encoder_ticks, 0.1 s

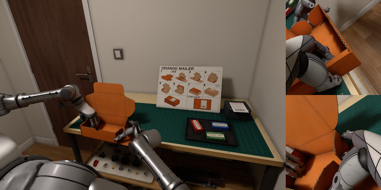R joints 23 44 -36 117 55 -30 79, 607 -73 881, -6 95 -31, 99 3 -12, 98, tips 8 -20 128, 23 146 114, 6 43 69, -11 36 110. L joints 65 52 -61 103 97 -68 -34, 616 136 876, 1 13 -99, 5 99 13, 16, tips 17 -38 134, 24 -69 132, 7 -71 132, -11 -74 131. Torso joints 663. Base. Camera -42 -444 1419, 86 30 -41, 30 -95 -7
2305,2548,1634,3376,2677,1701,2949,98,8,-20,128,23,146,114,6,43,69,-11,36,110,2786,2644,1357,3226,3149,1278,1660,16,17,-38,134,24,-69,132,7,-71,132,-11,-74,131,663,0,0,2048

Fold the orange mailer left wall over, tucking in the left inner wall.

2295,2539,1633,3368,2678,1705,2954,84,8,-15,130,23,146,114,6,43,69,-10,34,110,2781,2644,1365,3220,3161,1282,1649,13,17,-40,133,24,-68,132,7,-70,132,-11,-74,131,662,0,0,2048
